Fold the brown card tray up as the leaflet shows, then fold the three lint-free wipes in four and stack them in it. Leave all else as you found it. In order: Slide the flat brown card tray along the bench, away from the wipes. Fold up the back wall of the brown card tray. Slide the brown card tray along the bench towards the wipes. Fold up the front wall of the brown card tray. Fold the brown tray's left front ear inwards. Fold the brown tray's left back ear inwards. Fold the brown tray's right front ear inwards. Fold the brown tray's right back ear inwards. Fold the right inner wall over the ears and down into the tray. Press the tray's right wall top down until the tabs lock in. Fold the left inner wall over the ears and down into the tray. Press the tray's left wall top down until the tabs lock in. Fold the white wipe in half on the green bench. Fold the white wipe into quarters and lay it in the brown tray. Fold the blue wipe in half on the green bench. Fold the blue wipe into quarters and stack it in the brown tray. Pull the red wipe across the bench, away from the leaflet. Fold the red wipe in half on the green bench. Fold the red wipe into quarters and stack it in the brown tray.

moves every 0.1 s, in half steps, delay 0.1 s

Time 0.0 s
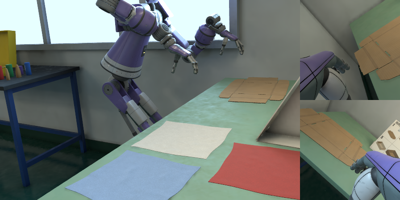C516 R535576645500600500592500462096t515488623i521606624m504606625r487607622e453487630 L614571730500600500408500538096t515512623i521394624m504394625r487393622e560575782

hold
Re494510498
Re485526496
Re479536494
Re479538494
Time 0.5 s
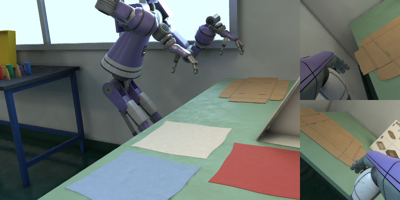C516 R535576645500600500592500462096t515488623i521606624m504606625r487607622e452490629 L614571730500600500408500538096t515512623i521394624m504394625r487393622e560575782

Rt500501501i500499501m500498500r500498500e480538496
R512500503500496500500t500507501i500493501m500493500r500493500
R527500506500492500500t500511501i500488501m500488500r500488500
R548500507500486500500t500515501i500486501m500488500r500488500
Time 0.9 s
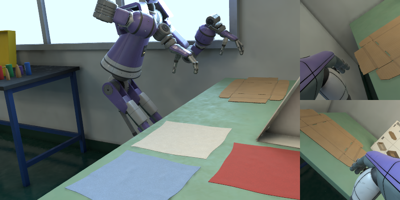C516 R537576645500600500593500464093t515493624i521600625m504601625r488602622e449497628 L614571730500600500408500538096t515512623i521394624m504394625r487393622e560575782

R562502509500482500500t500509500i500493500m500494500r500494500
R568504509500480500500t500509501i500496500m500498500r500494500e537682496
R573506512500476500500t500502500i500501500m500499500r500499500
R579504514498474499500t500503500i500499500r500497500
